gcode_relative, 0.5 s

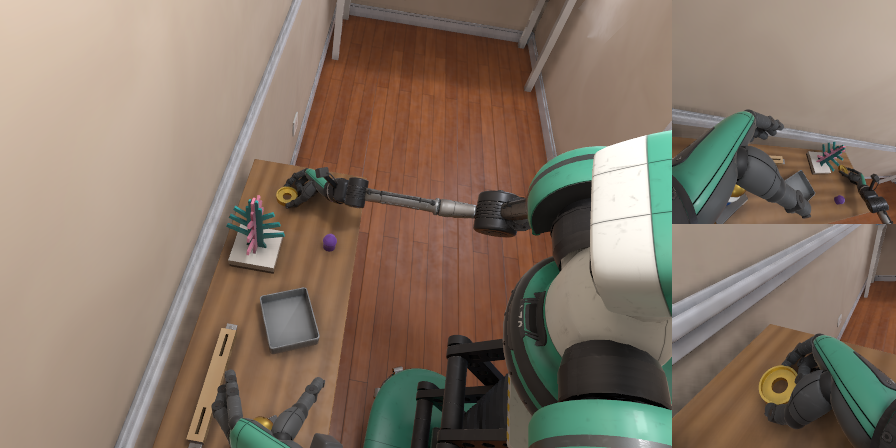R 608 -414 14, 69 27 -66, 37 -93 0, 34, tips 15 12 124, 15 79 126, 6 44 68, -10 40 60, -21 39 55. L 444 197 377, 10 -89 -45, -98 -17 13, 96, tips 15 12 123, 21 -106 124, 4 -106 125, -13 -107 122, -28 -104 102. Camera 367 396 1016, 8 -60 -80, -97 -24 9

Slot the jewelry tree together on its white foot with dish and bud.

T1 G91 G1 X0.0 Y3.3 Z40.9 A0.0 B0.0 C0.0 S19.4
T1 M100 (middle) -0.1 0.0 -3.0
T1 M100 (ring) 0.1 -0.1 -1.0
T1 M100 (little) -1.0 1.1 -2.7
